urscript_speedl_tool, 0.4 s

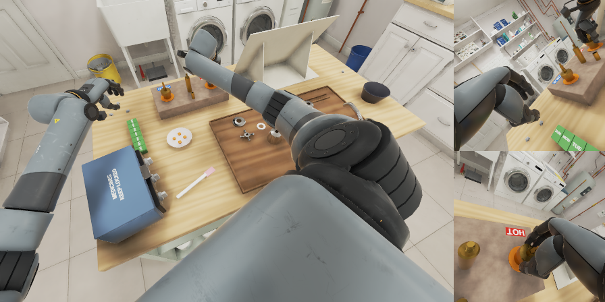R -72 499 721, -1 100 0, 19 0 98, 34, tips 16 21 124, 26 71 125, 6 70 124, -13 41 59. L -389 440 511, 4 88 46, -8 47 -88, 32, tips 17 -23 124, 26 -71 125, 6 -71 124, -15 -71 121. Base. Head -40 57. Camera 589, 0 83 55, 100 0 0

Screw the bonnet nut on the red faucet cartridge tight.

speedl(in_tool([0.002, 0.000, 0.003, -0.01, 0.00, 1.34]), a=5) # right
rq_move(203) # right
set_thumb([0.001, -0.017, 0.005]) # right
set_index([0.003, 0.010, 0.002]) # right
set_middle([0.000, 0.007, 0.003]) # right
set_ring([0.000, 0.002, -0.004]) # right
speedl(in_tool([0.000, 0.000, 0.000, 0.00, 0.00, 0.00]), a=5) # left
rq_move(171) # left
set_thumb([0.000, 0.000, 0.000]) # left
set_index([0.000, 0.000, 0.000]) # left
set_middle([0.000, 0.000, 0.000]) # left
set_ring([0.000, 0.000, 0.000]) # left
set_base([0.000, 0.000, 0.000])
set_head([0.00, 0.00])
